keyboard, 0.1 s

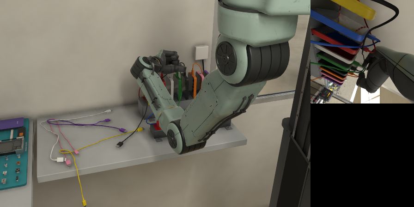R 112 563 1385, 91 22 34, -35 1 94, 7, tips 22 38 129, 24 76 130, 8 53 93, -14 48 80. Camera 1612, 0 47 88, 100 1 0

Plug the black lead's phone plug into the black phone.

> a14 r8 s9 k1 q1 j1 x1 index 0 -1 0
